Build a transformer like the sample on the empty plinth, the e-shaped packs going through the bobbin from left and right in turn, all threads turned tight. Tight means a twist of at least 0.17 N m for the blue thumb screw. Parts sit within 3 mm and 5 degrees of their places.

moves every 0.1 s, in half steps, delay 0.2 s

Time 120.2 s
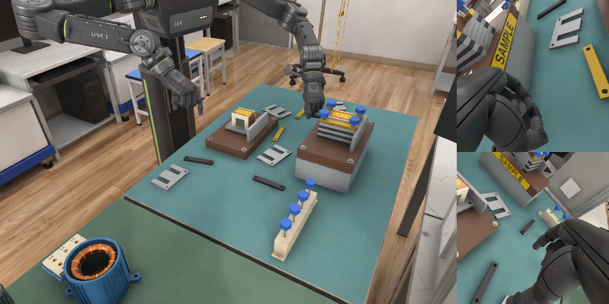C536 R467614452500600500591500458046t513499605i513580605m505537562r492534555l482533550e373554471 L562647492500600500502500600005t515474590i516450592m505462553r492466548l482466543e559588589

L378460485506526497500
R499498501 L362462482506530497500
L357462481504530496500t502482489r499499499
L360462481504530496500
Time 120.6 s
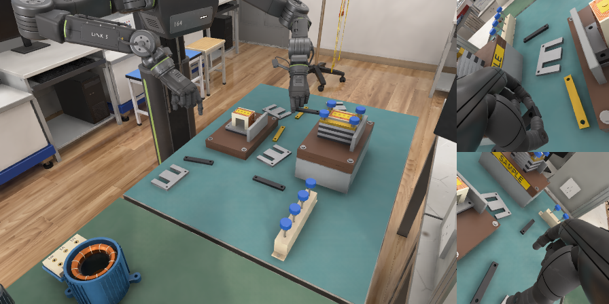C536 R467614452500600500591500458046t513499605i513580605m505537562r492534555l482533550e373554471 L549640490502600502512498599005t515474590i515450592m505462553r492465547l482465543e560585586

L374468484504528496500
L395474488504524496500
L414482490503518497500
L425488492503516497500
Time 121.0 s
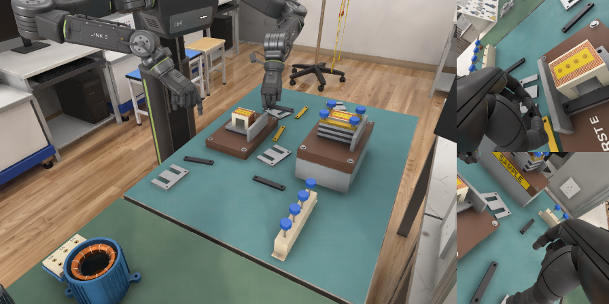C536 R467614452500600500591500458046t513499605i513580605m505537562r492534555l482533550e373554471 L525634487505600504529495596005t515474590i515450592m505462553r491464547l482465543e557585578

L421492491501518499500e476496456
L408494490503520497500e469498449
L404496488501520496500e466498446
L408498490501520496500e464500449
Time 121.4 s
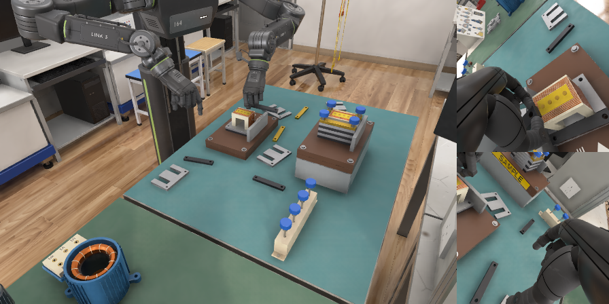C536 R467614452500600500591500458046t513499605i513580605m505537562r492534555l482533550e373554471 L512632485507600505538492592005t515474590i515450592m505462553r491464547l482465542e553585571

L421500491500516497500
L432502494501514499500
L445510495501512499500
L458516497501510499500
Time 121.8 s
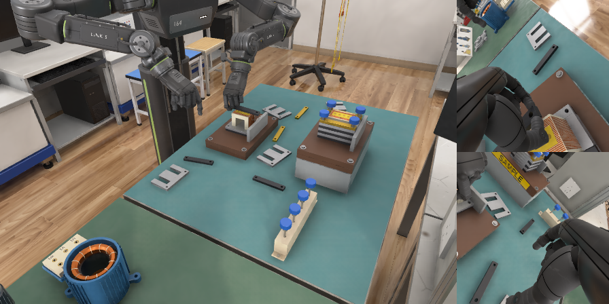C536 R467614452500600500591500458046t513499605i513580605m505537562r492534555l482533550e373554471 L498632483510599505547491588005t515474590i515450592m505462553r491464547l482465542e548585563

L473530498499508499500
L490546501
L501554504
L507550504500502500500
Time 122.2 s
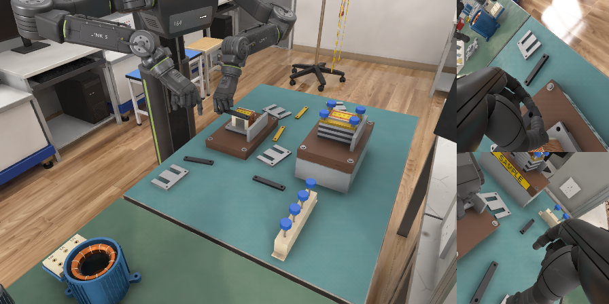C536 R467614452500600500591500458046t513499605i513580605m505537562r492534555l482533550e373554471 L491635482511599505552490585005t515474590i515450592m505462553r491464547l482465542e544586559

L507536504
hold
hold
hold
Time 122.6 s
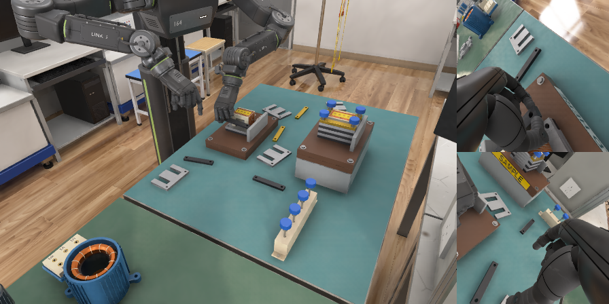C536 R467614452500600500591500458046t513499605i513580605m505537562r492534555l482533550e373554471 L492643482511599505553490584005t515474590i515450592m505462553r491464547l482465542e542590560

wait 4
L501498504
hold
hold
L500498503
hold
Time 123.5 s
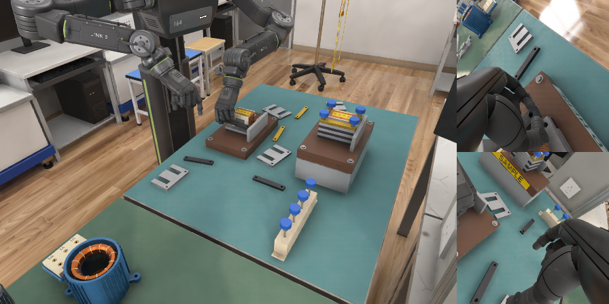C536 R467614452500600500591500458046t513499605i513580605m505537562r492534555l482533550e373554471 L492643482511599505553490584005t515474590i515450592m505462553r491464547l482465542e542590561

hold
L501508501499500499500
L504516501499498499500
L506520503t500482490
L506518503499496499500
L504512504499494499500
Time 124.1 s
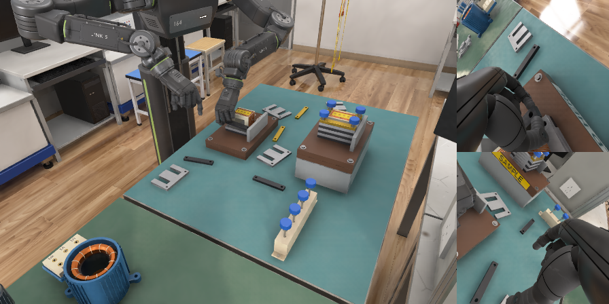C536 R467614452500600500591500458046t513499605i513580605m505537562r492534555l482533550e373554471 L493645482511599505552490585005t515474590i515450592m505462553r491464547l482465542e542591561

L504508504499492499500
L503504506500492500500
L503502506500492500500
L504502504500492500500
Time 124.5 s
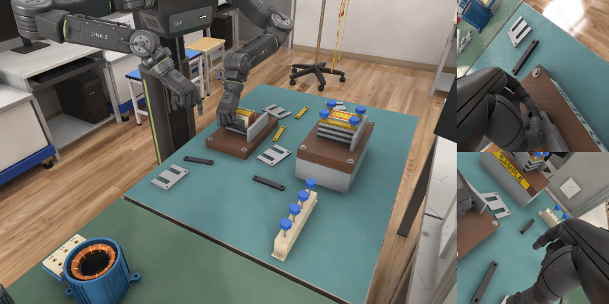C536 R467614452500600500591500458046t513499604i513580605m505537562r492534555l482533550e373554471 L494647482512599505550490586005t514474591i515450592m505462553r491464547l482465542e542592562

L504502504
L506504503500494500500
L508506503
hold
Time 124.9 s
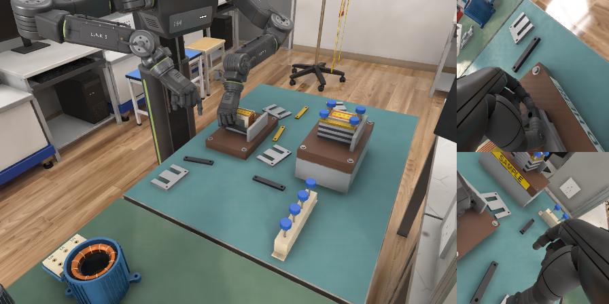C536 R466614452500600500591500458046t513499605i513580605m505537562r492534555l482533550e373554471 L494648483511599506546490588005t513474590i515449592m505462553r491464547l482465542e542593562

hold
hold
L501498501500500500500
hold
hold
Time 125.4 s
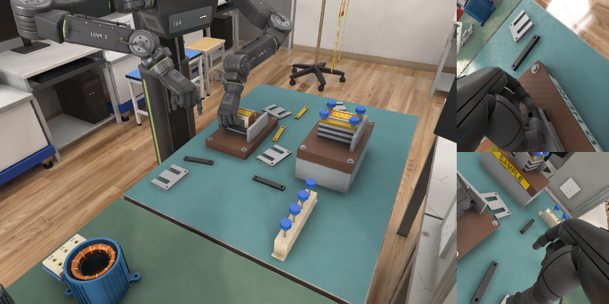C536 R466614452500600500591500458046t513499605i513580605m505537562r492534555l482533550e373554471 L494649483511599506545490588005t513474591i515450592m505462553r491464547l482465542e542594563

hold
L500498503
hold
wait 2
Lt504483491
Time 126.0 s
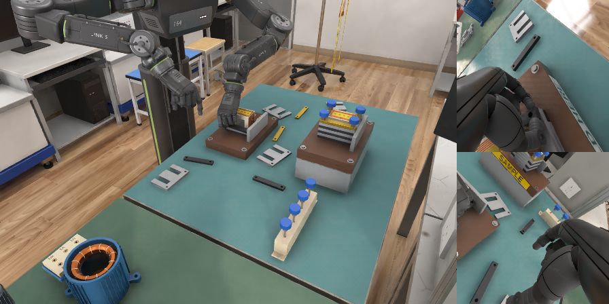C536 R467614452500600500591500458046t513499605i513580605m505537562r492534555l482533550e373554471 L494649483511599506546490588005t513474591i515450592m505462553r491464547l482465542e542594563

L503498503t502491496i502510495
L504498501t499500500i500500501
L506498500t500501500i500499500
Lt500502500i500498500
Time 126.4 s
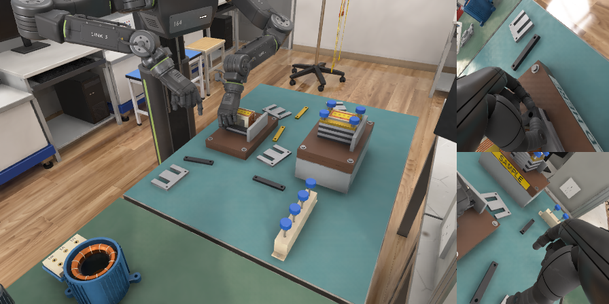C536 R467614452500600500591500458046t513499604i513580605m505537562r492534555l482533550e373554471 L494649483511599506545490588005t513474591i515450592m505462553r491464547l482465542e542594563

L504500501t500502499i500497499
Lt499504500i499497500
Lt500506501i499495500m500501504r500500501l500502502
Lt500505500m500500505r500502505l500501504
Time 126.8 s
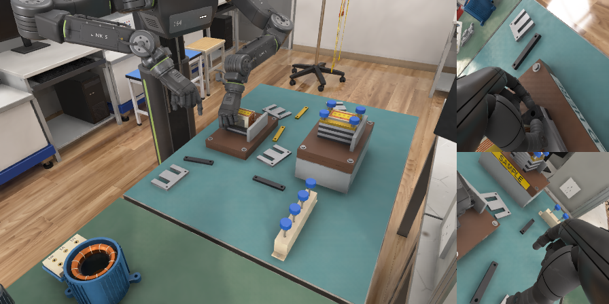C536 R467614452500600500591500458046t513499605i513580605m505537562r492534555l482533550e373554471 L495649483511599506545489588009t513476590i515447592m505462553r491464547l482465542e542593563

Lt501503500m500500505r500501504
Lm500500505r500502504l501500502
L500498503t501500500m500501504r500501504l501501504
Lt501499500r500501504
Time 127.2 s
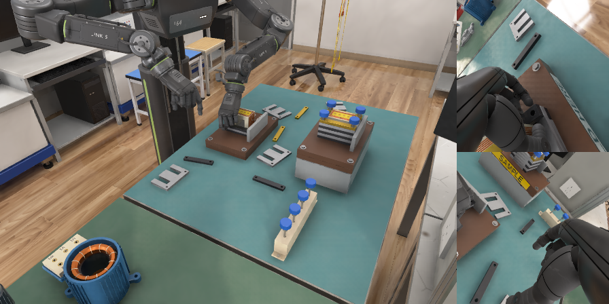C536 R467614452500600500591500458046t513499605i513580605m505537562r492534555l482533550e373554471 L495649483511599506545489588016t513482591i514443592m505463558r491465551l481466546e542593563

Lt500498500r500500502
Lt500498500m500500501r500500501
Lt500498500r500500501
hold
L500492503
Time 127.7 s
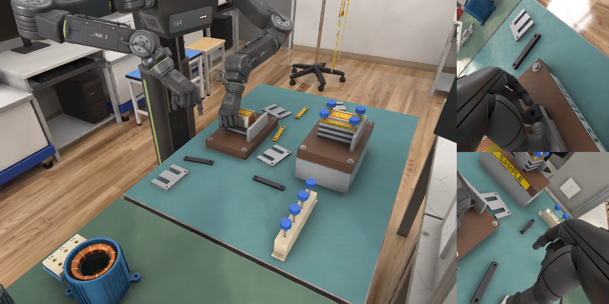C536 R467614452500600500591500458046t513499605i513580605m505537562r492534555l482533550e373554471 L495649483511599506545490588014t514480591i514442592m505464562r491466555l482468550e542593563

L497486503
L496474504
L494466503500502500500
L493452504500506500500
L490436504500512500500
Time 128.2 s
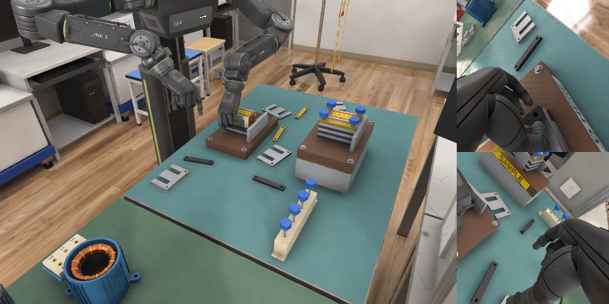C536 R467614452500600500591500458046t513499605i513580605m505537562r492534555l482533550e373554471 L494646483511599506545490588013t514479591i514442592m505464562r491466556l482468550e542593563

L490434504500512500500
L493444504500512500500
L496462504
hold
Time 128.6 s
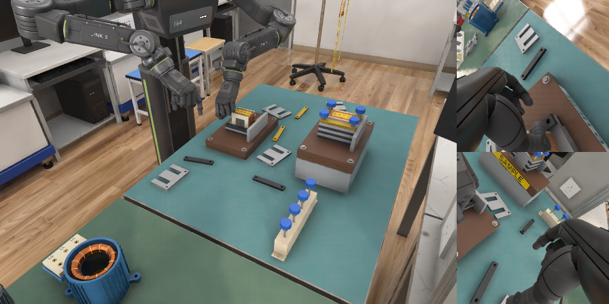C536 R467614452500600500591500458046t513499605i513580605m505537562r492534555l482533550e373554471 L493637483512599505550490586013t514479591i514442592m505464562r491466556l482468550e544589561

hold
hold
hold
hold
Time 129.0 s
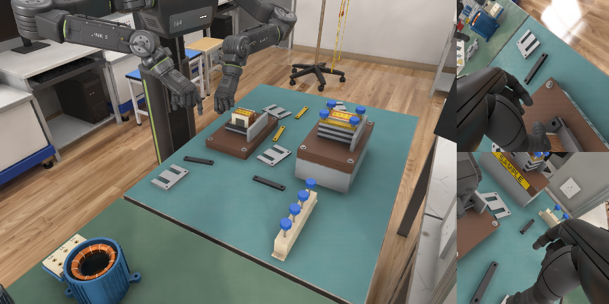C536 R467614452500600500591500458046t513499605i513580605m505537562r492534555l482533550e373554471 L493634483512599505552490585013t514479591i514442592m505464562r491466556l482468550e545587561

Lt500502504i499496505
Lt500511511i498486512
Lt500522513i499475512
Lt501526508i500475505
Lt499520502i501486500
Li500494499
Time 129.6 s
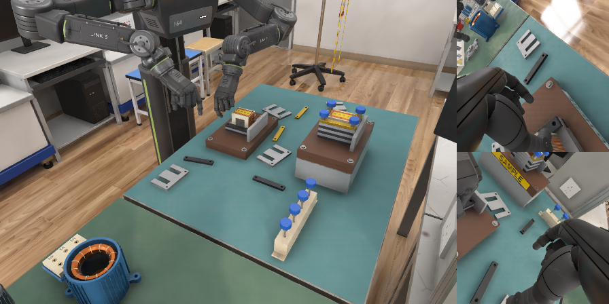C536 R467614452500600500591500458046t513499604i513580605m505537562r492534555l482533550e373554471 L493634483512599505552489585032t514490602i512427604m505464562r491466556l482468550e545587561

Lt498504499
Li500499500
L503498503t499493501i500503501
L513494507500498500500t500491501i500505501
